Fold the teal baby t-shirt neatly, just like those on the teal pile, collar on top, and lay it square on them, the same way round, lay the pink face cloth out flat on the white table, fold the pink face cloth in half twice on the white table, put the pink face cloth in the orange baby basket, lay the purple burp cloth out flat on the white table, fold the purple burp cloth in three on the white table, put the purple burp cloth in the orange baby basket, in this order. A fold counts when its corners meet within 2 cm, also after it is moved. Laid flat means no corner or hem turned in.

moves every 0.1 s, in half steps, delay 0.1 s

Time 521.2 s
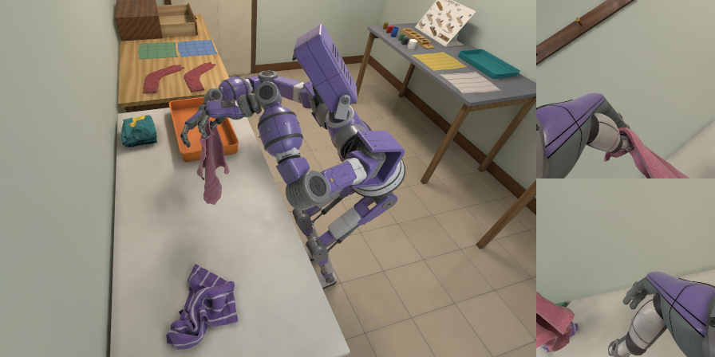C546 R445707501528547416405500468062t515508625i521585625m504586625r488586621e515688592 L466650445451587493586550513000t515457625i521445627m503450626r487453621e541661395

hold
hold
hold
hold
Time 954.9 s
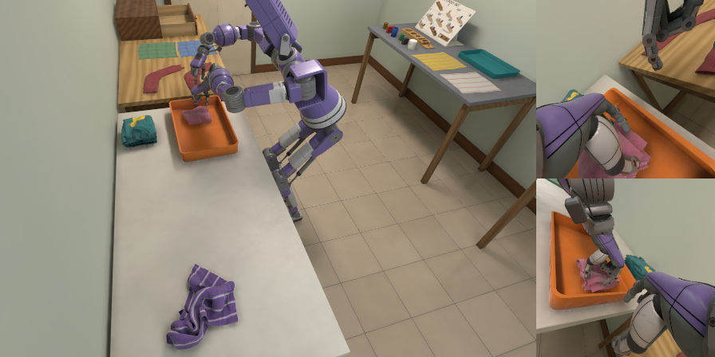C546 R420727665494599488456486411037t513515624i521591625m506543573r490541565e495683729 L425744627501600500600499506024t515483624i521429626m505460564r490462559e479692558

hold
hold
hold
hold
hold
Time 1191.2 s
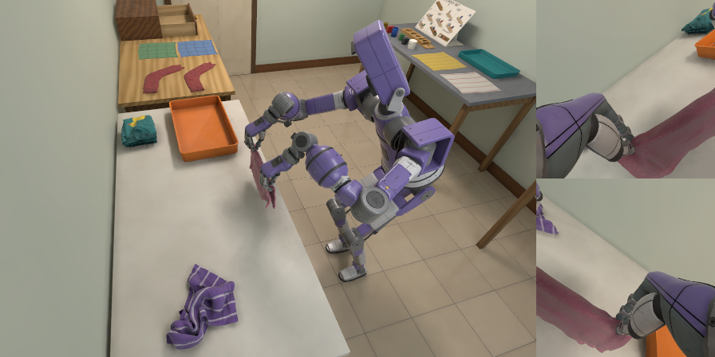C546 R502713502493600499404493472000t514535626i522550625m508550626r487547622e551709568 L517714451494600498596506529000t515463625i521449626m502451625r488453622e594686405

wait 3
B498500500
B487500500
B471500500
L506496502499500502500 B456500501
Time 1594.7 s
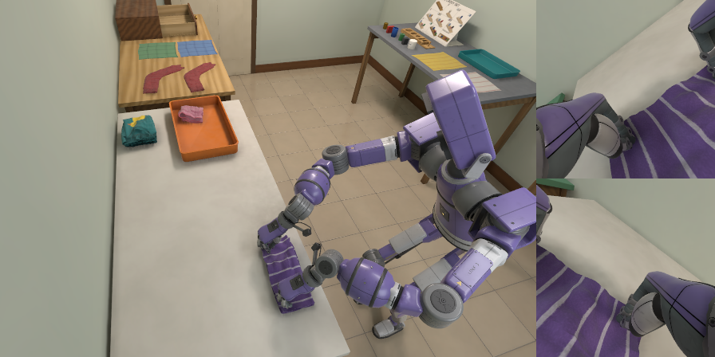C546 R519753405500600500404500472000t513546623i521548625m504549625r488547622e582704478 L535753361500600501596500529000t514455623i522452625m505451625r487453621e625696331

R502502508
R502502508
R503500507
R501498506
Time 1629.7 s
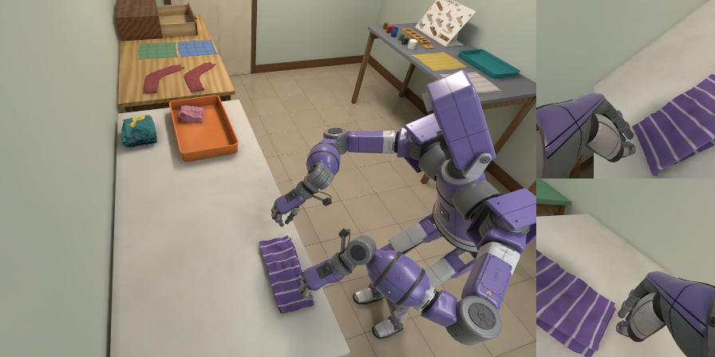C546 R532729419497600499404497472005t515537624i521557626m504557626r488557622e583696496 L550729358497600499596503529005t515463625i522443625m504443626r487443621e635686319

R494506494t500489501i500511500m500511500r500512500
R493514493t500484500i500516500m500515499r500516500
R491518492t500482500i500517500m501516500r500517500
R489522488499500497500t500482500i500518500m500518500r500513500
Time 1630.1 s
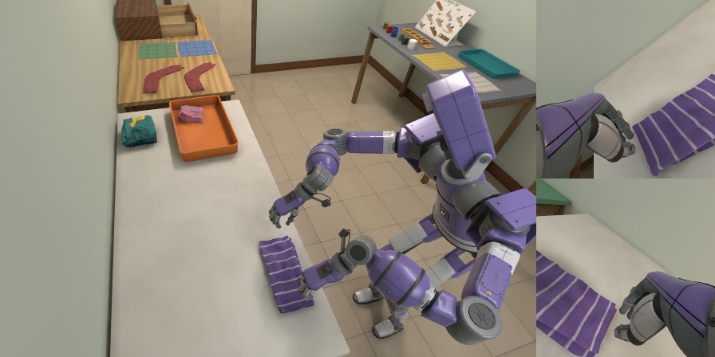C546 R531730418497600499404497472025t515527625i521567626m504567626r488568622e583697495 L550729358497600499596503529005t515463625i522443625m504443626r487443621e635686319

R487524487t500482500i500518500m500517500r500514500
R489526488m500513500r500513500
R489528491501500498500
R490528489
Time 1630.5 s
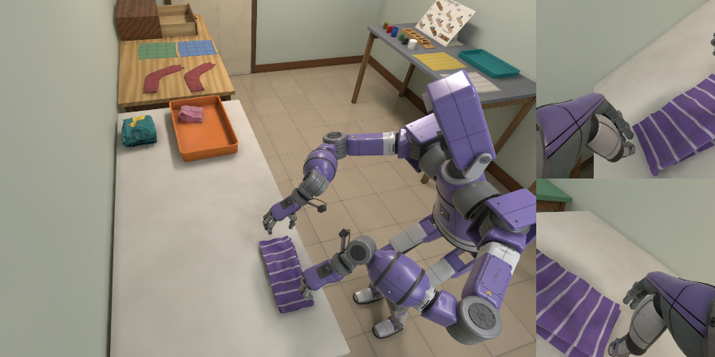C546 R529735415498600499404498472067t515506625i521589626m504588626r487586622e583699492 L550729357497600499596503529005t515463625i522443625m504443626r487443621e635686319

R492528490t500499500
R493528493
R493528493
R494530494
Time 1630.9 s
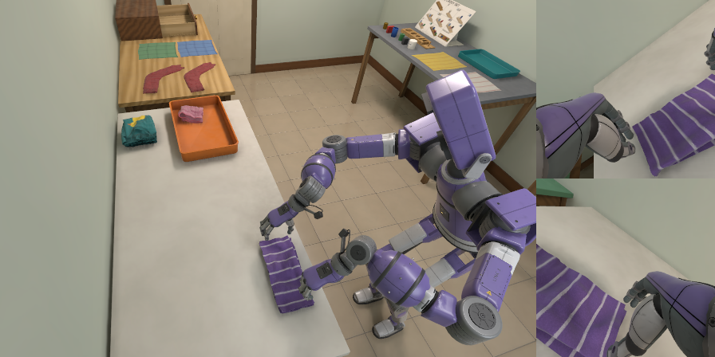C546 R527741413499600500404499472072t515503625i521590626m504590626r487591622e583701489 L550729358497600499596503529005t515463625i522443625m504443626r487443621e635686319

R496528495
R497526498
R497522498
R498518499
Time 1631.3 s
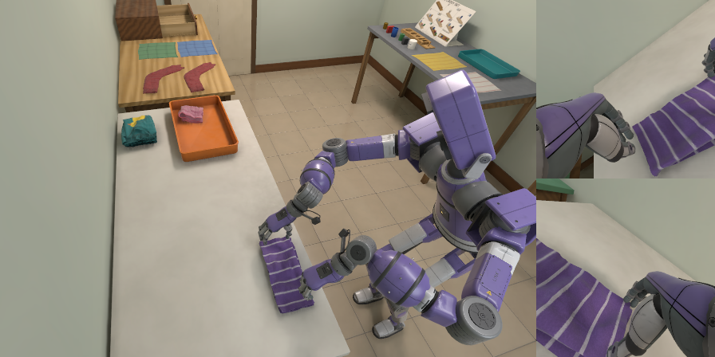C546 R526746412499600500404499472072t515503625i521590626m504590626r487591622e583704488 L550729358497600499596503529005t515463625i522443625m504443626r487443621e635686319

R500514500e500498500
hold
hold
hold
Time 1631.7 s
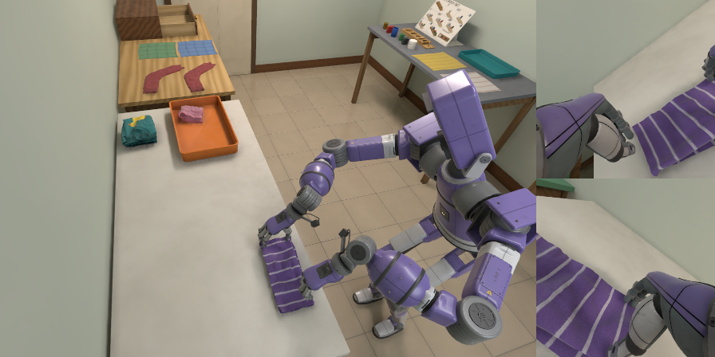C546 R526749412499600500404499472072t515503625i521590626m504590626r487591622e584704488 L550729358497600499596503529005t515463625i522443625m504443626r487443621e635686319

hold
R500506500499500497500
R500512500
R500516500
R500516500
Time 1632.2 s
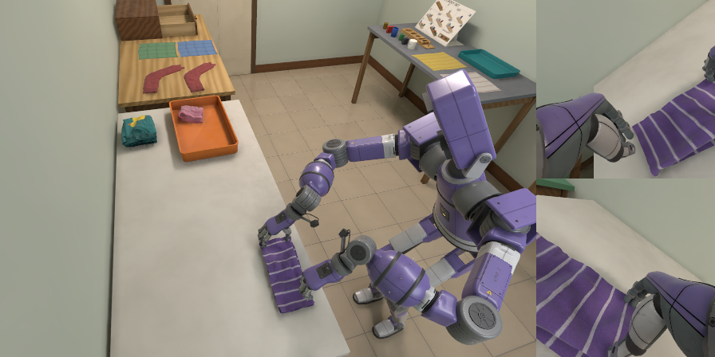C546 R526750412500600499404500472072t515503625i521590626m504590626r487591622e584705487 L550729358497600499596503529005t515463625i522443625m504443626r487443621e635686319

R500516500
R500514500
R500510500501500498500t500499500r500499500
Rt500504500i500498500m500498500r500495500
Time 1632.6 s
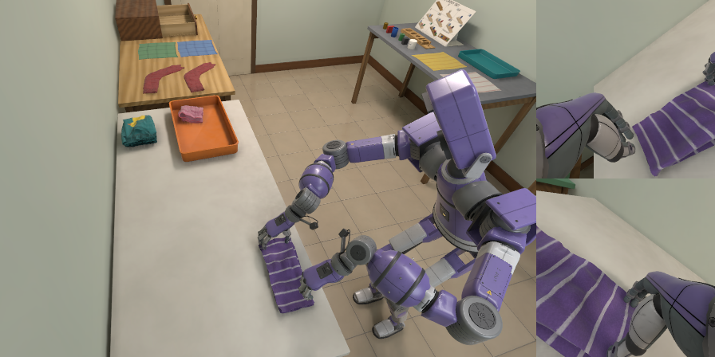C546 R526753412500600499404500472072t515503625i521590626m504590626r487591622e584706487 L550729358497600499596503529005t515463625i522443625m504443626r487443621e635686319

Rt501507500i500496500
Rt501508500m500497500
Ri500497500m500496500r500497500
Rt500502500i500497500m500496500r500496500
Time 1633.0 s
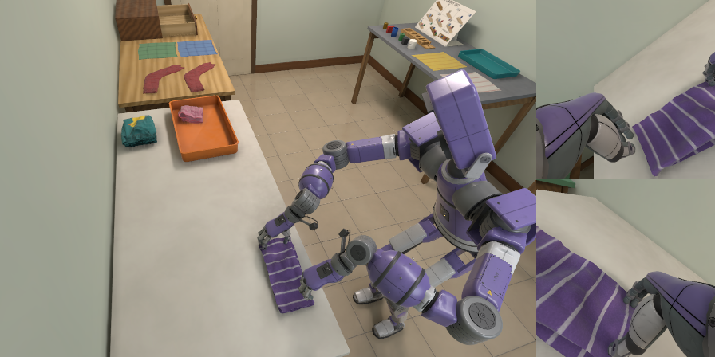C546 R526754412500600500404500472065t515508625i521588626m504590625r488586622e584706487 L550729358497600499596503529005t515463625i522443625m504443626r487443621e635686319

Rm500496500r500495500
Rt500499500
Rm500497500r500497500
hold
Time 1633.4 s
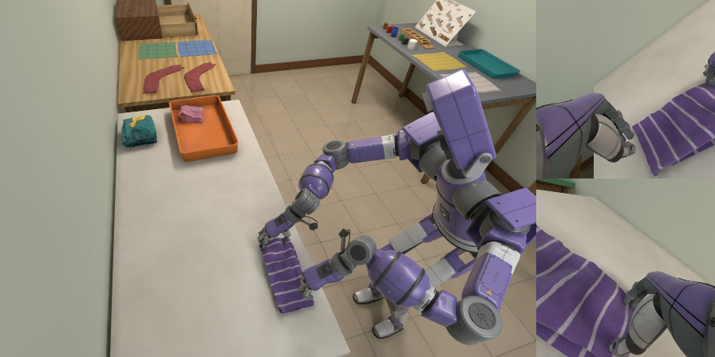C546 R526754412500600500404500472061t515510625i521585626m504587625r488581622e584706487 L550729358497600499596503529005t515463625i522443625m504443626r487443621e635686319

hold
R502504501
Rt500499500
R502506501
hold
R502504501
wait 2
Rt500498500i500501500m500499500r500501500
R504502501t500494500i500505500m500504500r500507500
R508500503t500490500i500510500m500509501r500515500
R508500503500500500500t500489500i500511500m500511501r500516500
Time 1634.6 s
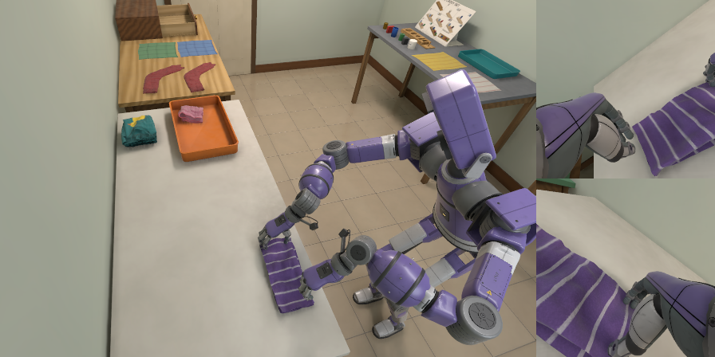C546 R526754412500600500404500472067t515506625i521588626m504588625r488584622e584706487 L550729358497600499596503529005t515463625i522443625m504443626r487443621e635686319

R506500502m500510500
R506502502m500507500
Rm500505500
Rm500503500
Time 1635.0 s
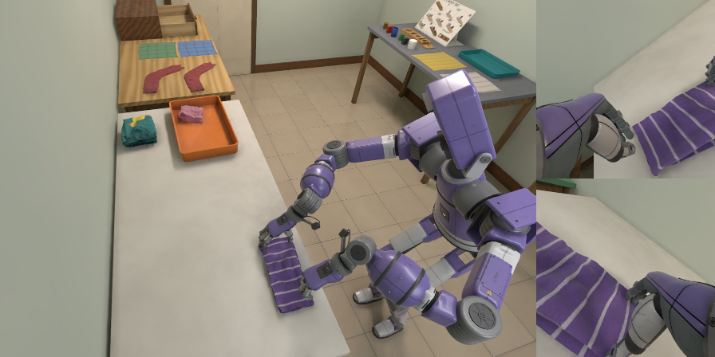C546 R528754413500600500404500472086t515496625i521597626m504598625r487597622e585707488 L550729358497600499596503529005t515463625i522443625m504443626r487443621e635686319

R499502502t500502500i500499500m500500499r500497500
Rt500507501i500497501m500497500r500495500
Rt500510501i500495501m500496500
Rt500507501
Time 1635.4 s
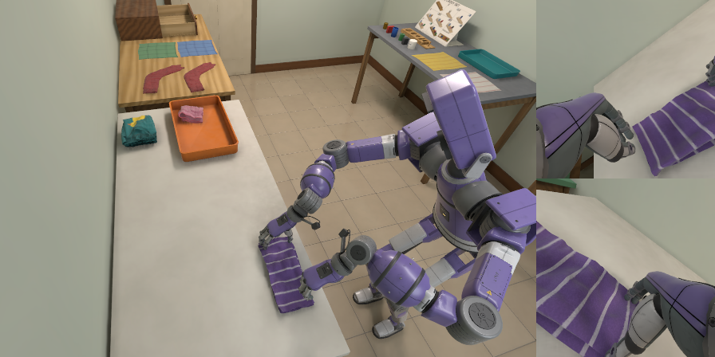C546 R528754413500600500404500471082t515500625i521595626m504598625r488594622e585707488 L550729357497600499596503529005t515463625i522443625m504443626r487443621e635686319

Rt500502500i500498500
Rt500498499r500498500
Rt500497499i500501499
R500496500t500497499
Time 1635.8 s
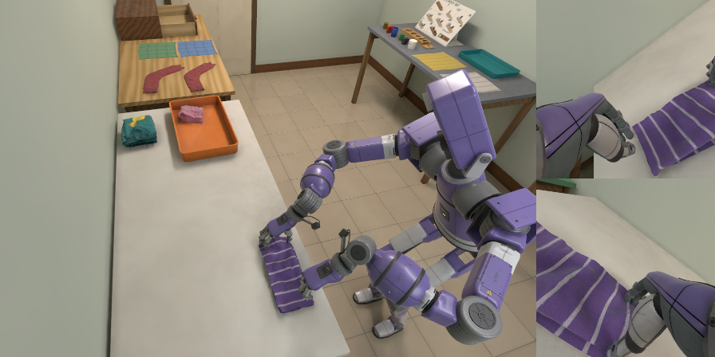C546 R528754413500600500404500471076t515503625i521593626m504596625r488592622e585707488 L550729358497600499596503529005t515463625i522443625m504443626r487443621e635686319

R500488500m500498500r500498500
R500476500
R501464498i500499500m500498500r500498500
R500454500t500497500i500502500m500501500r500506500
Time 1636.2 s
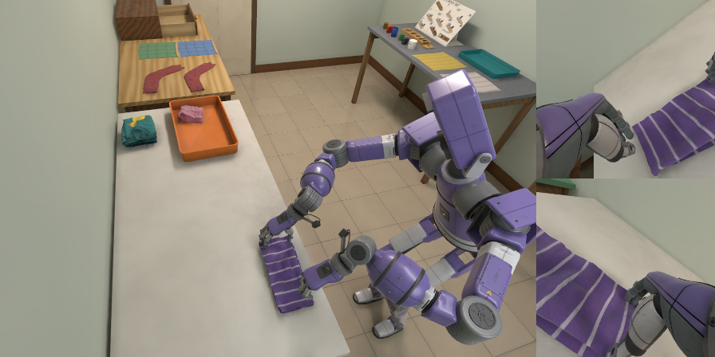C546 R528750413500600500404500472078t515501625i521593626m504595625r488590622e584706488 L550729358497600499596503529005t515463625i522443625m504443626r487443621e635686319

R501448503t500495500i500504500m500503500r500509500
R501454506502500501500t500496500
R502474504
hold
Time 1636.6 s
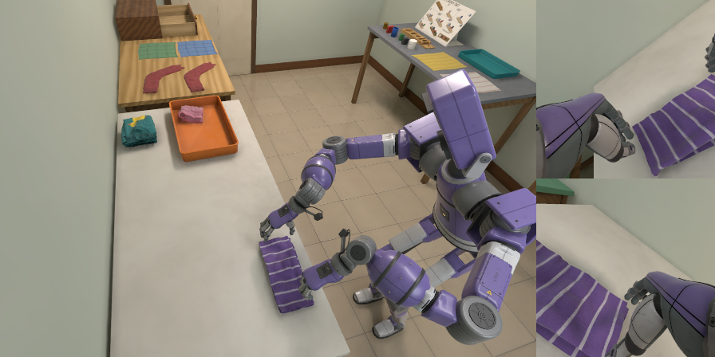C546 R528741414500600500404500472086t515496624i521597626m504597625r488598622e583702489 L550729358497600499596503529005t515463625i522443625m504443626r487443621e635686319

hold
R500500500m500499500
Rt500506500i500494500m500494500r500495500 L499502502r500499500
R501500498t500511500i500489500m500488500r500489500 L496506502
R501502496t500511500i500489500m500488500r500489500 L492512505501500498500
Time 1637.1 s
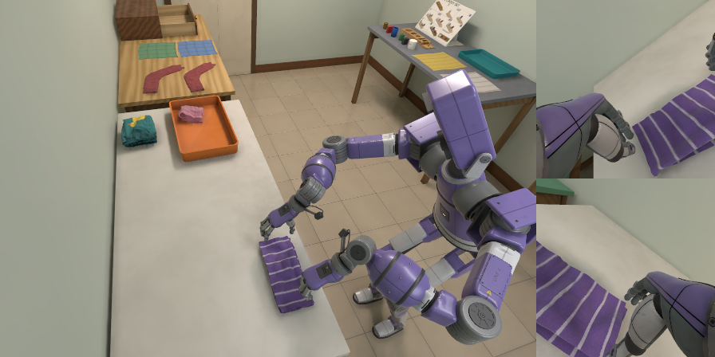C546 R528741414500600501404500472079t515499625i521594626m504594625r488595622e583702489 L550729358497600499596503529005t515463625i522443625m504443626r487442621e635686319

R501502496t500511500i500489500m500488500r500489500 L491516506
R501502496t500511500i500489500m500488500r500489500 L488520507
R502502494t500510500i500489500m500488500r500488500 L488522507499500497500
R502504494t500510500i500488500m500488500r500488500 L488522507
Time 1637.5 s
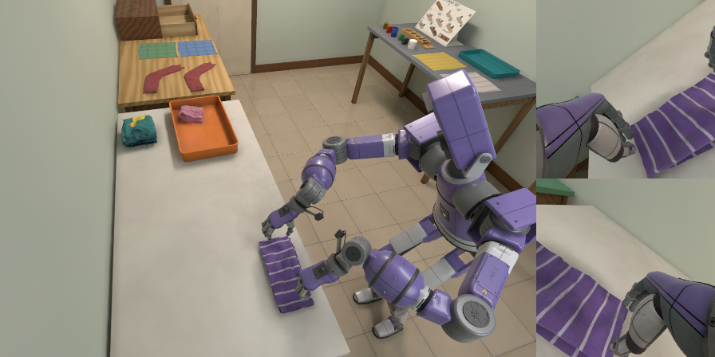C546 R528741413500600500404500472050t515513625i521579626m504578625r488580622e583702489 L548732359498600500596502529005t515463625i522443625m504443626r487442621e634687320

R501506496t500509500i500487500m500488500r500488500 L488522507
R501506496t500510500i500487500m500488500r500487500 L488522507
R500506493t500510500i500488500m500489500r500487500 L490524508
R500508493t500511500i500493500m500495500r500494500 L491524506501500498500
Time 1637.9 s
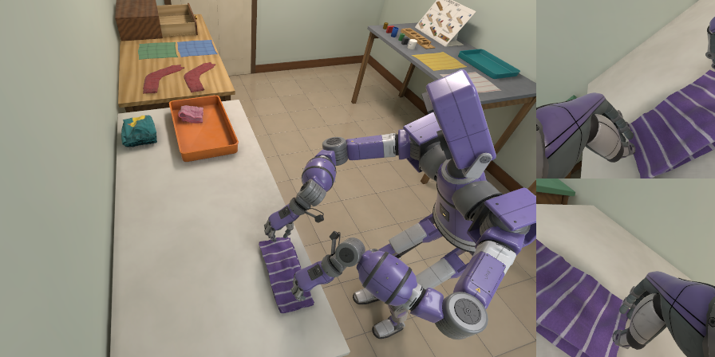C546 R528742412500600501404500472023t515525625i521564626m504563625r488565622e583702488 L546737360499600499596501529005t515463625i522443625m504443626r487442621e631689323

R502508494498500499500t500503499i500496499r500495499 L491524506
R502508494t501513496i500491497m500495498 L490524505
R499508494t500504500i500499500m500498500 L491524503
R499512494t500507498i500497499m500498499 L493524503
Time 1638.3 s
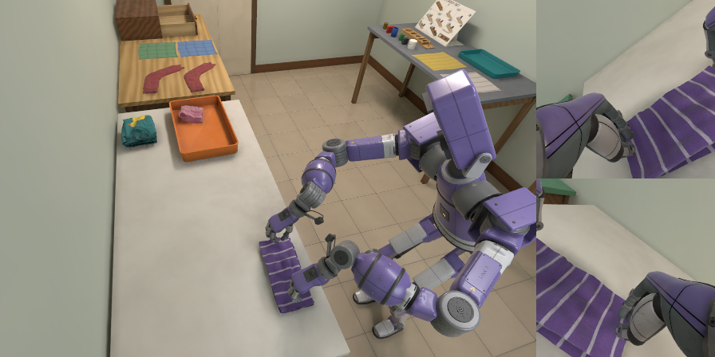C546 R528744410500600500404500472005t516536623i521554624m504557625r488558621e583703487 L544742362500600500596500529005t515463625i522443625m504443626r487442621e630692325

R499514494t501513496i499493498m500497499 L493524503
R498514496t499498501i500502501m500501501 L493520503
R498514496t500502500i500499500m500499500 L493520503
R499512497t500494502i500504501m500502501 L496516502e498500503
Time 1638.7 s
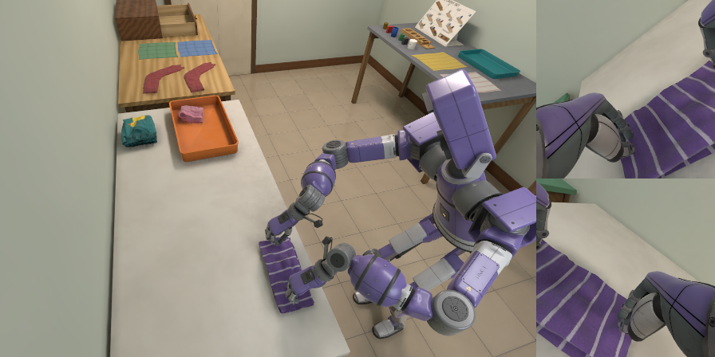C546 R528746409500600500404500472000t515540623i521554625m504556625r488558621e583704485 L542747362500600500596500529005t515463625i522443625m504443626r487442621e629694326

R501510498 L497510501
hold
L500502500
hold
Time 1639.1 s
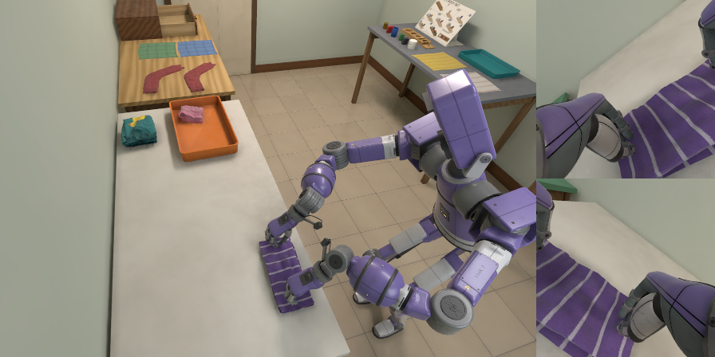C546 R528748409500600500404500472006t515536624i521557625m504557625r488558621e583705485 L542749362500600500596500529005t515463625i522443625m504443626r487442621e628695327

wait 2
R498500499
R498504499 L500504500
R500512500 L500510500
R500518500 L500516500500502500500
R500520500 L500518500
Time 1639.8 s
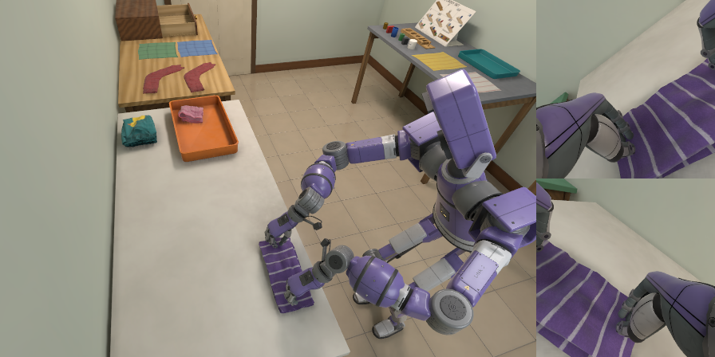C546 R528749409500600500404500472006t515536624i521557625m504557625r488558621e584706485 L542750362500600500596500529005t515463625i522443625m504443626r487442621e628695327

R501520498 L500518500
R501518498 L500516500
R500514500 L502514501
hold
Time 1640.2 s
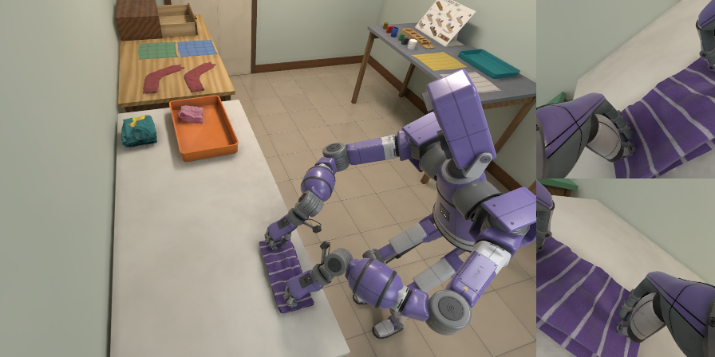C546 R528753409500600500404500472006t515536624i521557625m504557625r488558621e584707484 L542753362500600500596500528005t515463625i522443625m504443626r487442621e629697328

R500502500
L500502500t500501500i499499500
Lm499500500
hold
R500502500
L500504500
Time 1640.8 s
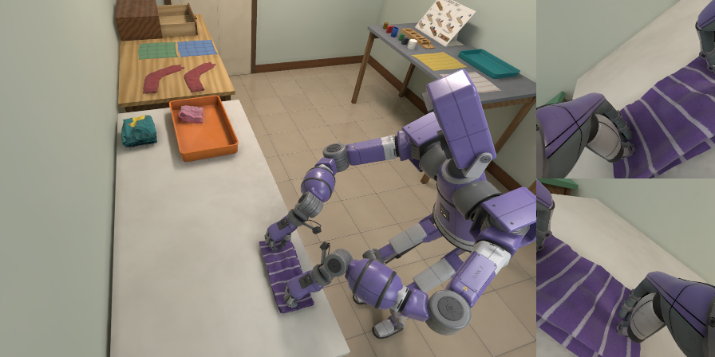C546 R528754409500600500404500472006t515536624i521557625m504557625r488558621e584708484 L542754362500600500596500528006t515464624i521443625m504443625r487442621e629697328

Lm500499500
Rm500501500
Ri501501500
R500502500 Li501499501
hold
Lm501499500
Rr500499500
Rt500504499i499497499m500499500r500495500
R500502500t500507498i499496498 L502502501
R503500502i499496499 L503500502
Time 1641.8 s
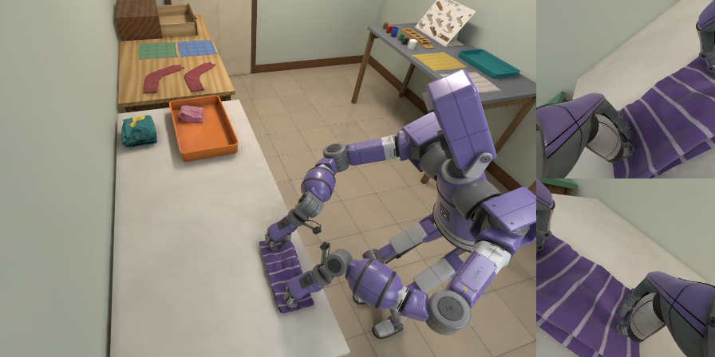C546 R528754409500600500404500472004t515538624i521556625m504557625r487555621e585708484 L542754362500600500596500528006t515464624i521443626m505442625r487442621e629697328

R508500503r500498500 L508502503
R512500503t500501500 L512502503i500499500m499501500
R514502504m500499500 L517502504
R516502505t500499501r500499500 L518504505
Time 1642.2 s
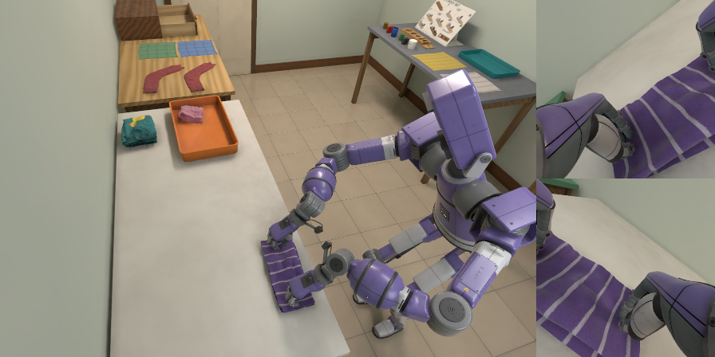C546 R530754409500600500404500472000t515542623i520554624m504557625r488552621e585708485 L543754363500600500596500528007t515464624i521441626m504442625r487442621e629698327

R518502505i501500500 L518504505
R520502506t500498501i501501501 L520504506i499501499
R520502506r500499500 L521504504i499502499
R518502505 L521504504
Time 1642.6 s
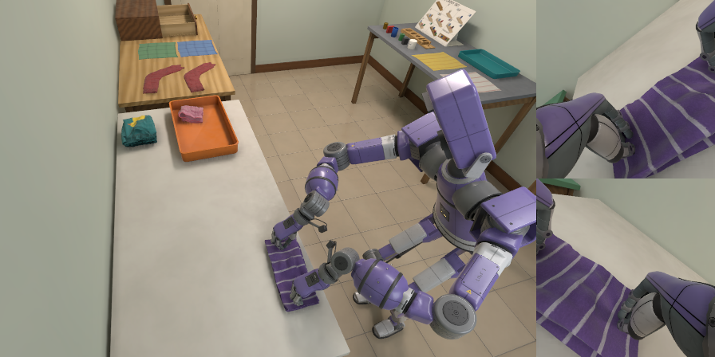C546 R534754411500600500404500472000t515540623i521554625m504556625r488552621e586709488 L547754364499600500596501528007t515464624i521441625m504443625r487442621e631698325

R517502506r500499500 L521504504i500502500
R519502508t500498500 L520504506
R519502508 L520504506i500502500
R518504505 L521504504m501500501
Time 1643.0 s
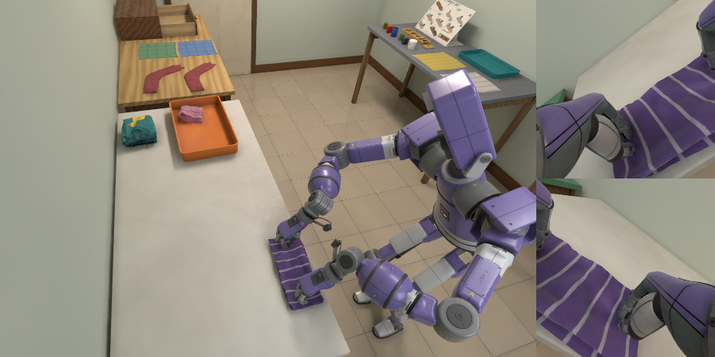C546 R538754412500600500404500472001t515539624i521555625m504556625r488551621e587710490 L551754365499600500596501528006t515464624i521442626m504443625r487442621e633699324

R518502505 L521504504
R520502506502502501500 L523504505
R520502506 L522504507
R518502505500500500500 L520504506m499500500
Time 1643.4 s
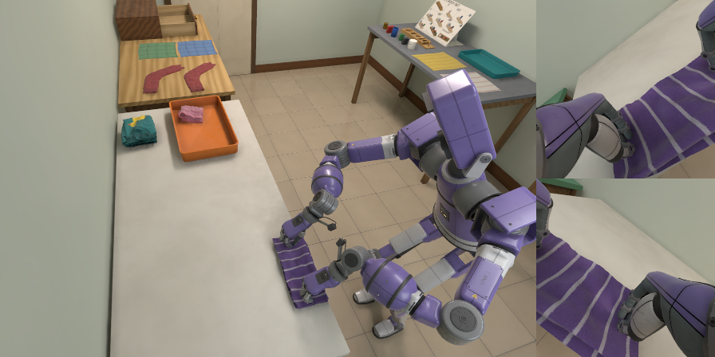C546 R541754413499600500404499472002t515539624i521555625m504556625r488551621e588711492 L555754366499600500596501528006t515464624i521443626m505443626r487442621e635699322

R518502505 L521504504
R518502505 L521504504i501501499
R517502506t500499501 L521504504
R517502506 L518504505m500499499
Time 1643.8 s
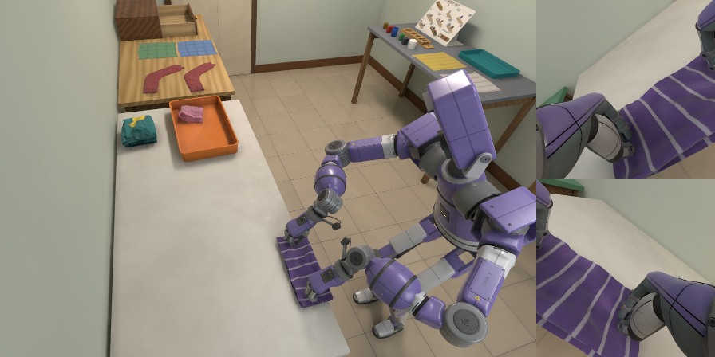C546 R545754414499600500404499472002t515539624i521555625m504556625r488551621e589711494 L559754367499600500596501528005t515464624i521443625m504443625r487442621e637699321

R514502504 L514504504
R511502502 L511504502
hold
Rt500499500 L504502501t500502500i499500500m500500501
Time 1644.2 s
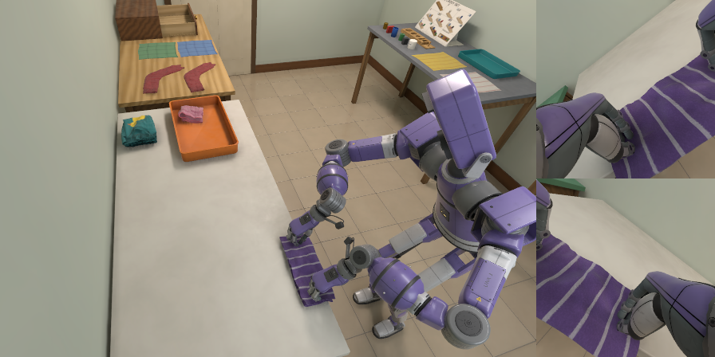C546 R548754415499600500404499472001t515539624i521555625m504556625r488551621e589712496 L562754368500600500596500528005t515463624i522443625m504442624r487442621e638700320

hold
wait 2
Li500500501
Lt501500500r500502500
R500498500 L501498498t501495499i500502500m501502500r500505500
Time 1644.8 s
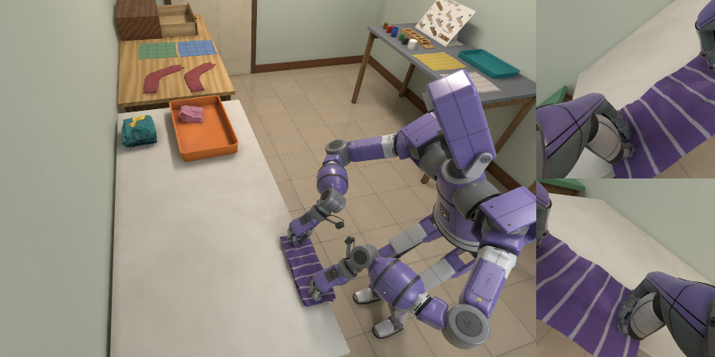C546 R548754415499600500404499472002t515539624i521555625m504556625r488551621e589712496 L562754368500600500596500528006t515464624i521443625m504442625r487442621e639700320

R500488500 L499492497t501493498i500503498m501502499r500506500
R500476500 L498480499501498498500t500495499i500502499
R499466502 L497468501t500499500m500501500
R497462501t500498500i500503500m500502500r500507500 L497462501t499505502i500497501m499498501r500494500
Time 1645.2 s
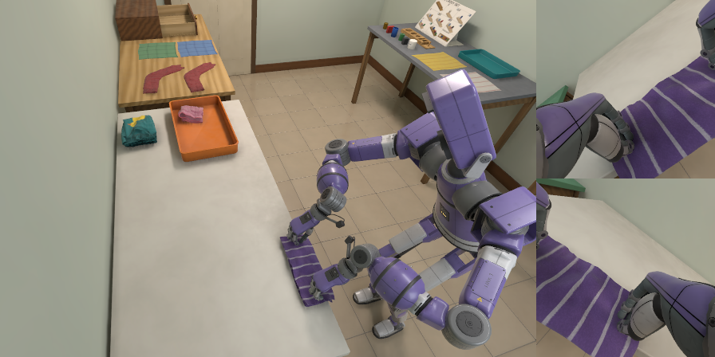C546 R548752415500600500404500472002t515538624i521555625m504556625r488551621e589711496 L562752368500600500596500528000t516459623i521446624m505444624r487448621e639699320

R497462501501500498500 L497464501r500494500
R500472500i500502500 L497470501
R499486502
hold
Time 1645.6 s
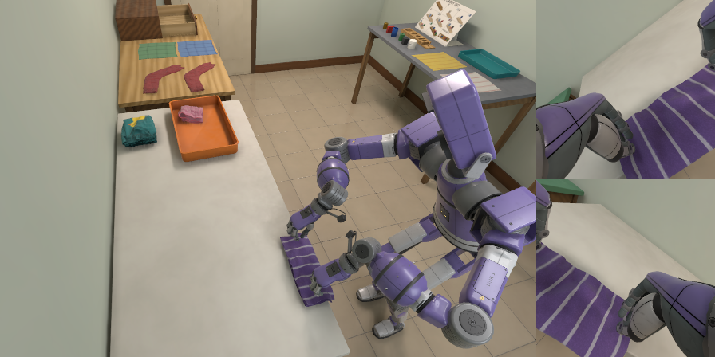C546 R548745415500600501404500472006t515536624i521557625m504558625r488557621e587708495 L562745368500600501596500529005t515463625i521443625m504443625r487442621e638696320

hold
R500500500 L500500500
B494500500
B480500500
B464500500
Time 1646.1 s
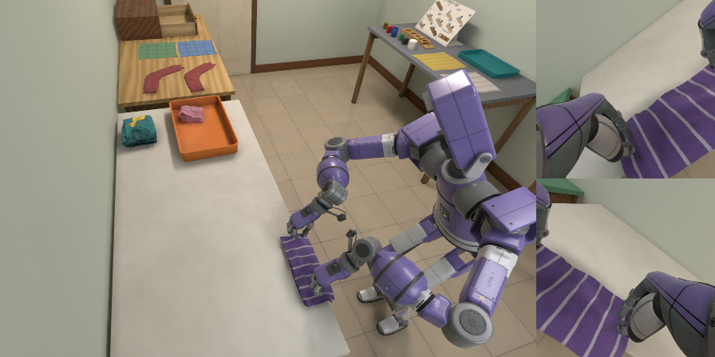C546 R548744415500600501404501472006t515536624i521557625m504558625r487558621e588708496 L562745368501600501596499529006t515464625i521443625m504442625r487442621e638696320

B454500499
B453500499
B461500499
B479500500
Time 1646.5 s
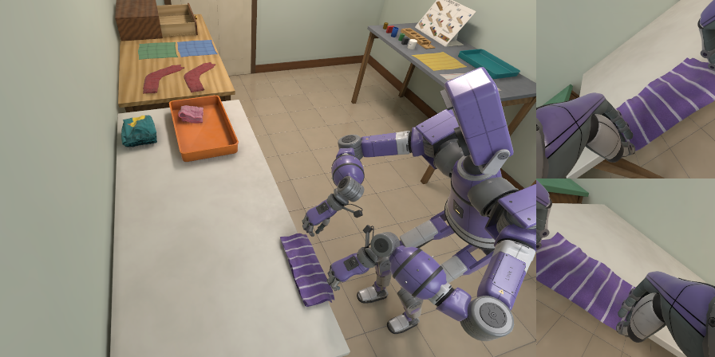C546 R565744421500600500404500472006t515536624i521557625m504558625r487558621e604708501 L579744374500600500596500528006t515464625i521443625m504442625r487442621e654696325

hold
hold
hold
hold
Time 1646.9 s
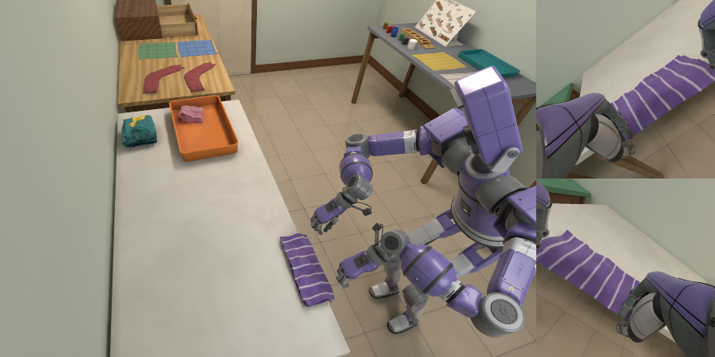C546 R570744422500600500404500472006t515536624i521557625m504558625r487558621e610708502 L584744375500600500596499528006t515464625i521443625m504442625r487442621e659696326

hold
hold
hold
R502500501498500503500t500496500i500504500m500504500r500505500 L502500501499500504500t500503500i500497500m500497500r500497500
